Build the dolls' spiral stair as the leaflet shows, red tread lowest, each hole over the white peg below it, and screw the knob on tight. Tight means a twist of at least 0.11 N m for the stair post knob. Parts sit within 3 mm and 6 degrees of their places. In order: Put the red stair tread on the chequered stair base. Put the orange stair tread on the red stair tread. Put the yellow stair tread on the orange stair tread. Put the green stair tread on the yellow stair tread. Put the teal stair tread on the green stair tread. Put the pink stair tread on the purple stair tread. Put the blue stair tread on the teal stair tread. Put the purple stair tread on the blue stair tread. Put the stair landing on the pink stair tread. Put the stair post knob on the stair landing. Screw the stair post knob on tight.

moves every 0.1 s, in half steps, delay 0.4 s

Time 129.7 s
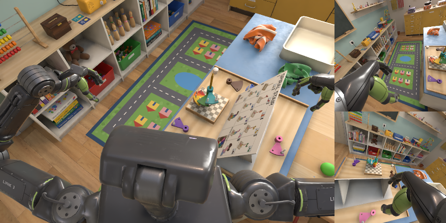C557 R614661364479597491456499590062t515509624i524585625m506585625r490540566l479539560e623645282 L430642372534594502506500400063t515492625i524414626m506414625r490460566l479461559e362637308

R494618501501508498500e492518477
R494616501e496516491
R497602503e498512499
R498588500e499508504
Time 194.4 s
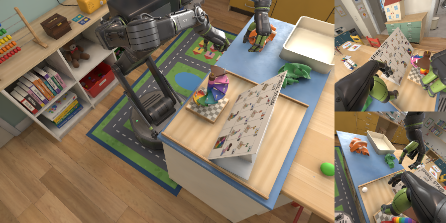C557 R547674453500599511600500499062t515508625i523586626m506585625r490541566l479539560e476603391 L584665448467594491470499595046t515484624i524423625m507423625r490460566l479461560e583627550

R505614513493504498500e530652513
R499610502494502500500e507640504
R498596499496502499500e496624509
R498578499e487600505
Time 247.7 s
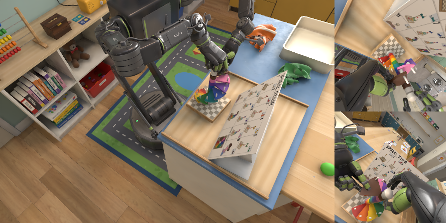C557 R542670416500600499586499450038t514520624i524573625m506573625r490540566l479539560e463613377 L550683432429500429501400499002t515464625i525448626m506447624r490458556l478458551e588635539

R496504501t503529489i498487495m499488493r500500497l500500497
Rt504539482i497482492m499483490l501500497
Ri497481493m499482491r500500497
Rt505539482i496480492m500480491r500500497l501501498
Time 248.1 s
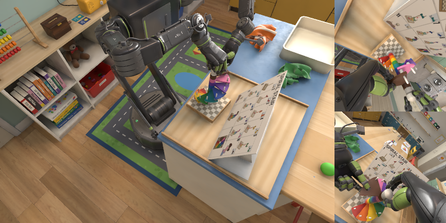C557 R542670416499600499586500450025t515525625i524565626m506565627r490540566l479539560e464613377 L550683432429500429501400499002t515464625i525448626m507447624r490457556l478458551e588635538

Rl500500498
R498502500500504500500r500500497l500500498
R498502500500516500500m498480491r500500497l500500498e511486512
R496504501500530498500
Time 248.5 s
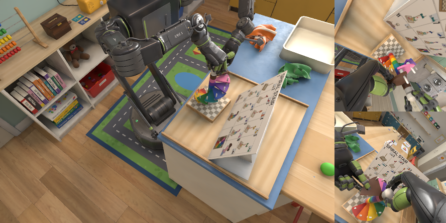C557 R542671416499600500586500450022t515528624i524564625m506565625r490540562l479539556e464613377 L550683432429500429501400499002t515464625i525448626m507447624r490457556l478458551e588635538

R496504501500536498500r500501498l500501498
R496506499500538500500
R495506497500538502500
R495506497500536502500t512539483r499501499l500501499
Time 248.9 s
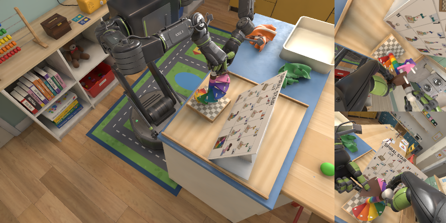C557 R542671416499600500584500445022t514527624i523564625m507565625r491540559l479540554e465612379 L550683432429500429501400499002t515464625i525448626m507447624r490457556l478458551e588635539

R495506497500528500500
R493506498498520500500t515538483i498482493r499501499l500501499
R493506498500516500500
R496506499500514502500
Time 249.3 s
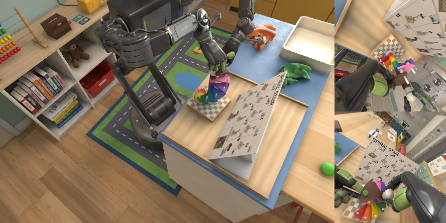C557 R542671416500600500566500425022t508528624i523563625m506566625r491541558l479541552e470610383 L550683432429500429501400500002t515464625i525448626m507447624r490457556l478458551e588635538

R496504499500514502500t515537484i496483494r500501499
R496504499500514500500
R496506499500514500500t516536485m499480491
R496506499500514500500
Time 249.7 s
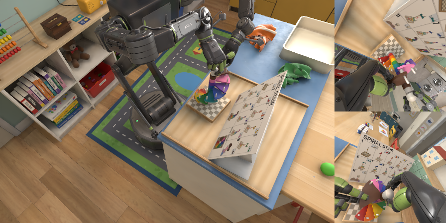C557 R542671416500600500553500415021t509528624i525562625m506566625r490542557l478542551e474610385 L550683432429500429501400499002t515464625i525448626m507447624r490457556l478458551e588635538

R496506501500514500500t516535485
R496506501500514500500m500481492
R496506501500514502500m500482492
R496506501500514502500t515535485e511494512
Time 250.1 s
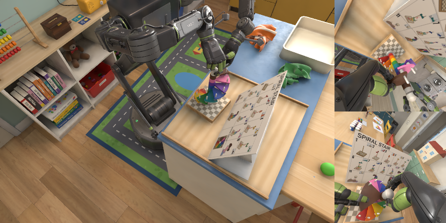C557 R542671416500600499546500411022t510528624i525563625m506566625r490543556l478542551e476609387 L550683432429500429501400499002t515464625i525448626m507447624r490457556l478458551e588635538

R496506501500524500500
R496506501500534500500
R499506502500538500500 Li497510496
R499506502500536500500e521494526
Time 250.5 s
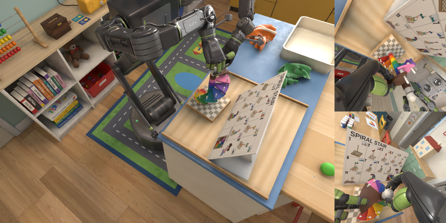C557 R542671416500600499537500407022t513527624i525563625m505565625r490543556l478542551e478609389 L550683432429500429501400499002t515464625i525448626m507447624r490457556l478458551e588635538

R499506502502528500500
R499506502502520500500
R499506502500514500500i496480492e512510505
R499506502500512500500
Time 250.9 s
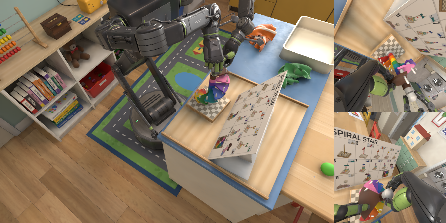C557 R542671416500600499513499401022t515528624i525564626m504564625r490543556l478542551e482609392 L550683432429500429501400499002t515464625i525448626m507447624r490457556l478458551e588635538

R499506502500514500500
R499506502500516500500
R499506502502524500500
R498506500502532500500
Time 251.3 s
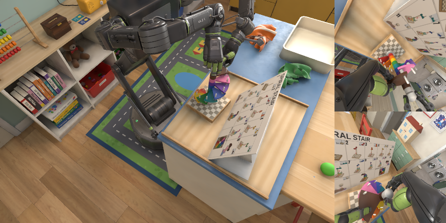C557 R542671416500600499501499400022t515528624i525564626m504564625r490543556l478542551e484609395 L550683432429500429501400499002t515464625i525448626m507447624r490457556l478458551e588635538

R496502501500494500500 L498502500
hold
hold
R498502500 L498500500
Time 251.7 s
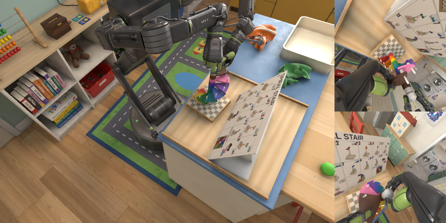C557 R542671416500600499488499401022t514528624i525564625m505565625r490543556l478542551e486610397 L550683432429500429501400499002t515464625i525448626m507447624r490457556l478458551e588635538

hold
Rt510527490i496484494m501487494 Lt501486496i498506498m499503499
R498500500500496500500t504510498i498495499m500495499 Lt500495499i499502500m500501500
R498500500500492500500t500499500i500501500m500501500 Lt500501500i500499501m500499500
R498500500500490498500t500497500i500503500m499503500 Lt500503500i500497501m501497500
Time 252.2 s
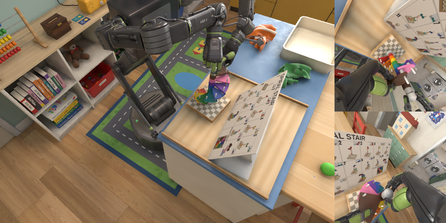C557 R542671416500600499492499400022t515528624i526564625m504564625r490543556l478542551e485610396 L550683432429500429501400499002t515465625i525448626m507447624r490457556l478458551e588635538

R498498500500490500500t500495500i500505500m500505500 Lt500505499i500496500m500495499
Rt501485499i501516499m501517499r500500503l501498502 Lt500516499i499479499m500483500r500501502l500502504
R498494500t500482499i499520499m501520499r500499504l500499503 L499502502t500513499i500478498r500502506l500501503
R496476501t500487500i498514500m501514500r500498507l501498506e491464515 L501502506t500508500i499484498m499488502r500501504l501502506
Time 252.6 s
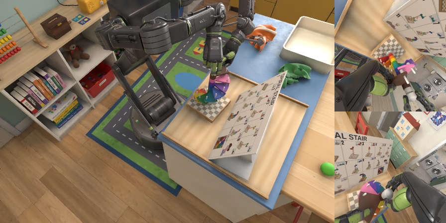C557 R542671416500600499495499400024t515526625i525565626m504565626r490543556l478542551e485609396 L550683432429500429501400499004t515465625i525447627m507446624r490457556l478458551e588635538

R491454498m501505500r500499504l500499504e478442520 L507502511i499495499r500501503l500501503
R465442490500494498500r500501503e450430506 L515500519i499501500r500502503
R433444480500486500500r500500502l500500502e422440478 L523500525r500502504l500500502
R401468467500474500500r500500502e398464445 L531494532
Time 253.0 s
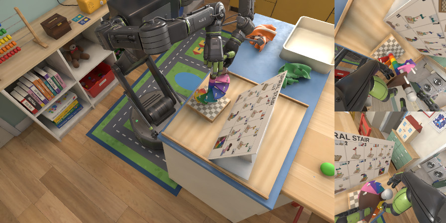C557 R542670416499600499499499400052t515513624i526580625m505581625r490542558l478541553e484609395 L550683432429500429500400500031t515478624i524432627m507432624r490458558l478460553e588635539

R382496457500462500500t500501500e376492426 L536490536
R375512455500456502500r500500502l501500501e359510424 L538486538r500499501l500500502
R378516458500458502500r500499501e354524436 L536486536r500499501
R388514464500462502500r500499501l500500501e353534448 L531486533
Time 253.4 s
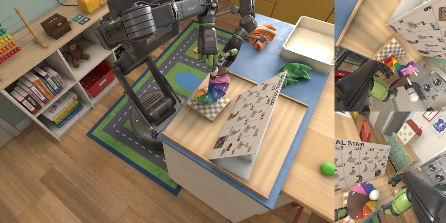C557 R533657413500600499507499400063t515507624i524586626m506586625r490541564l478540558e474596395 L555682437429500429501400500037t515479625i523427626m506428626r490461564l478461557e587636543

R402514469500470502500e365542464 L525490527
R423512474500482502500e392538480 L517494516l501500500
R444508481500492500500e422528493 L509496510
R471506491
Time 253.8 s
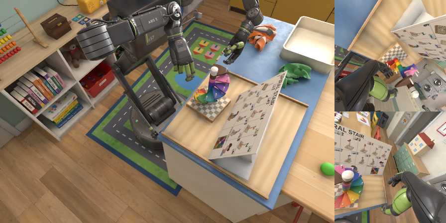C557 R507659404500600500538500407063t515508624i524586626m506586625r490541565l479539559e444597379 L563679445429500429501400500037t515479625i523427626m506428626r490460566l478461559e584637552

hold
R498502500500500502500
hold
hold
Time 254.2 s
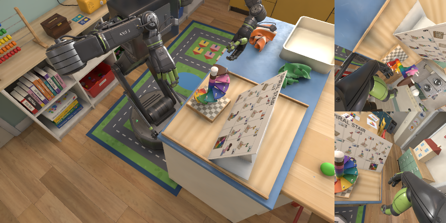C557 R493661399500600500549500413063t515508624i524586626m506586625r490540566l478539559e420605374 L567678449429500429501400500037t515479625i523427626m506428626r490460566l479461559e582638555

hold
hold
hold
hold
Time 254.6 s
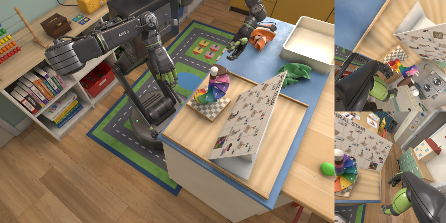C557 R492661399499600500549501413063t515508624i524586626m506586625r490540566l478539559e419606374 L567678449429500429501400500037t515479625i523427626m506428626r490460566l479461559e582638555

hold
hold
hold
hold
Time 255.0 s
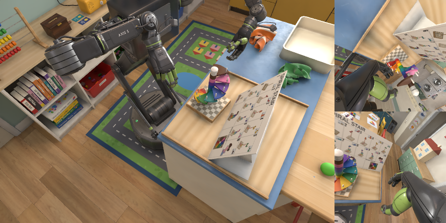C557 R492661399499600500549501413063t515508624i524586626m506586625r490540566l478539559e419606374 L567678449429500429501400500037t515479625i523427626m506428626r490460566l479461559e582638555

hold
hold
hold
hold
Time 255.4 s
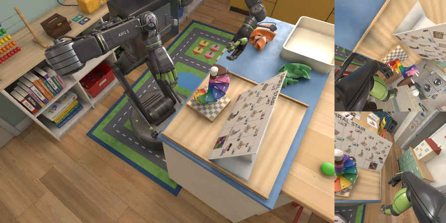C557 R492661399499600500549501413063t515508624i524586626m506586625r490540566l478539559e419606374 L567678449429500429501400500037t515479625i523427626m506428626r490460566l479461559e582638555

done
